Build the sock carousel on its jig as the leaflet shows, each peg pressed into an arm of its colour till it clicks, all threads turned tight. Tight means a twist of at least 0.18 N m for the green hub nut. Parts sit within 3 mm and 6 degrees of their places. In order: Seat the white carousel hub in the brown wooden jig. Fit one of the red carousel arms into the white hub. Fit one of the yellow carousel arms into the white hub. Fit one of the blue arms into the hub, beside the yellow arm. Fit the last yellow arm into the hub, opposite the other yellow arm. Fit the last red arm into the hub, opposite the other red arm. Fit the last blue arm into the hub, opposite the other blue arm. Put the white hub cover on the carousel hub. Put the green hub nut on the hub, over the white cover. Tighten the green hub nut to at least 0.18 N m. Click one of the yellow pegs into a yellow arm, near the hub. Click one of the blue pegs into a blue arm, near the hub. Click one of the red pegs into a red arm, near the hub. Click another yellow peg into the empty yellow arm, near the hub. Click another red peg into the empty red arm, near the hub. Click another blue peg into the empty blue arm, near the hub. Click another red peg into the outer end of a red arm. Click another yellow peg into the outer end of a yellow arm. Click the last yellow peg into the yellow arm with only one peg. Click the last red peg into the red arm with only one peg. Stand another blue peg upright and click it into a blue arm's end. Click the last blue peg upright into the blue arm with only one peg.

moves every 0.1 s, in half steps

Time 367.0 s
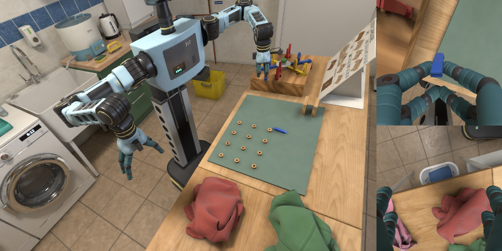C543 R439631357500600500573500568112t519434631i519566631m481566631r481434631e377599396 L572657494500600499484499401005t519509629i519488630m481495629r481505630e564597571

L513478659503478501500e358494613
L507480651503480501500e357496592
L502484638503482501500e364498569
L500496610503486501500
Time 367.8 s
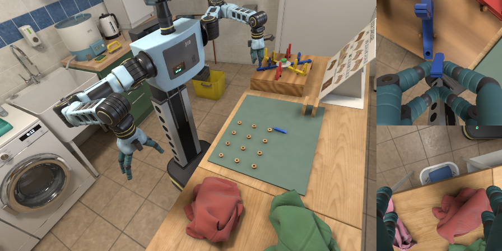C543 R438631357500600500573500568112t519434631i519566631m481566631r481434631e377599396 L574655530501600499501499400005t519509629i519488630m481495629r481505630e529595592

Li500540469
hold
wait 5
L497504508504500500500
L497506517509500500500
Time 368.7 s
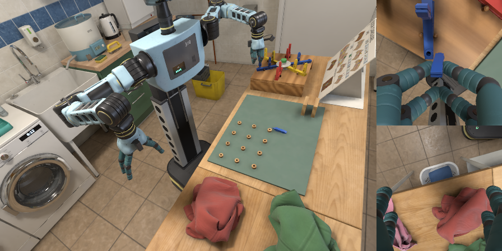C543 R438631357500600500573500568112t519434631i519566631m481566631r481434631e377599396 L574656530501600500501500400005t519509629i519488630m481495629r481505630e529595592

L497508523512502501500
L497506523512502501500
L499506516
L498506510
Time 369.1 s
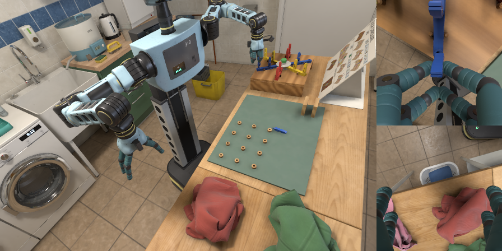C543 R438631357500600500573500568112t519434631i519566631m481566631r481434631e377599396 L573657533500600506500506400005t519509629i519488630m481495629r481505630e529594592

L500506504
L499506503
L498510501
L498514501
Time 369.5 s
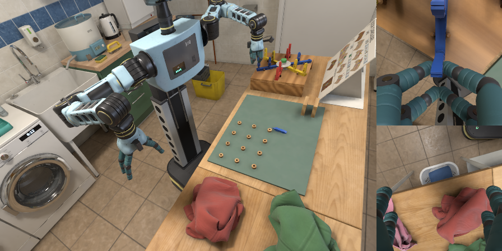C543 R438631357500600500573500568112t519434631i519566631m481566631r481434631e377599396 L573658534500600507500507400005t519509629i519488630m481495629r481505630e529594592

L498518501500502500500t499476486
L501520502
L501522502
L501524502
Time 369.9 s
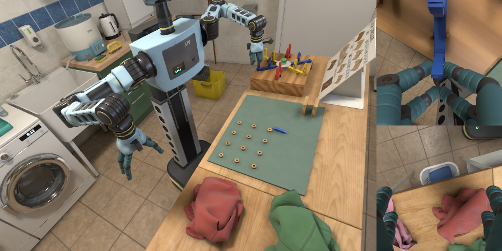C543 R438631356500600500573500568112t519434631i519566631m481566631r481434631e377599396 L573660534501600507499507400005t518509629i519488630m481495629r481505630e530593592

L501522502
hold
Lt501474484i500539471
hold
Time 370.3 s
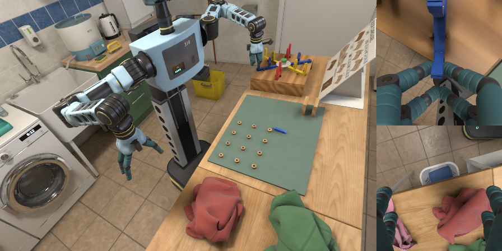C543 R438631356500600500573500568112t519434631i519566631m481566631r481434631e377599396 L573661534501600507499507400005t518509629i519488630m481495629r481505630e530593592

hold
L501508502
L501500502
L501496502e500508500
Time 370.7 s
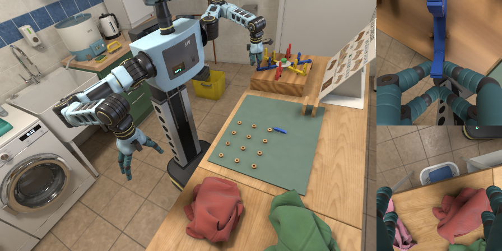C543 R438631357500600500573500568112t519434631i519566631m481566631r481434631e377599396 L573661534501600507499507400005t519508629i519488630m481495629r481505630e530593592

L501494502
L501494502
hold
hold
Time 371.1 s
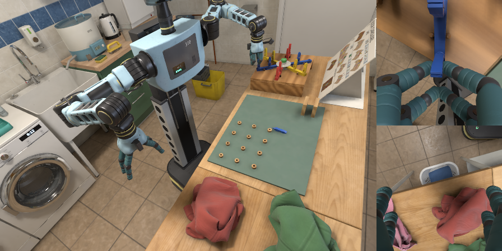C543 R439631357500600500573500568112t519434631i519566631m481566631r481434631e377599396 L573660534500600507499507400005t519509629i519488630m481495629r481505630e530594592

hold
hold
L498502501t500486493i500523488m500521487r500479487
L498504501t499500500i500500501m500501500r500501500
L498504501t500502500i500498500m500498500r500502500
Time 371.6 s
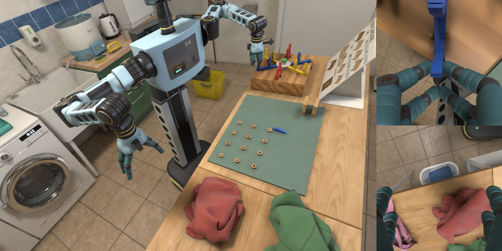C543 R439631357500600500573500568112t519434631i519566631m481566631r481434631e377599396 L573661534500600507499507400008t519510629i519486631m481494630r481507630e530594592

Lt500504500i500496500m500496500r500504500
Lt500506500i500495499m500490500r500509500
L499496503t500508502i500494500m500490501r500509501
L499476503t500504502i500498501m500492501r500508501
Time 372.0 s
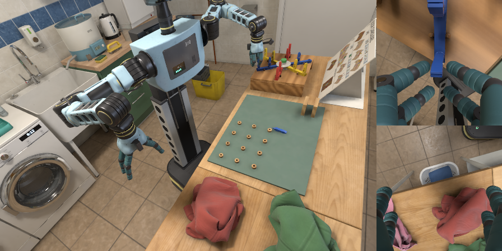C543 R439631357500600500573500568112t519434631i519566631m481566631r481434631e377599396 L573660534500600507499507400021t519517630i519480630m481485631r481515631e530594592

L500454500t500503501m500495500r500505500
L502440490m500497500r500503500
L505438473500504500500r500502500
L511458438498510501500e571508476
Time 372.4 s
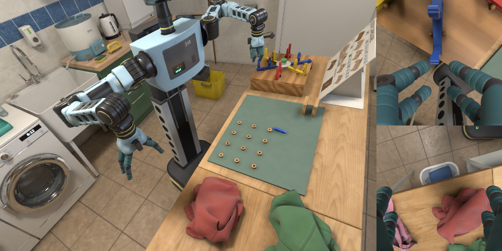C543 R438631357500600500573500568112t519434631i519566631m481566631r481434631e377599396 L574651531500600507498507400022t519519631i519481631m481482631r481518631e530594592

L517482402498518501500e609508459
L522510371497524503500e641512433
L523526353496526502500
L519536344496528502500
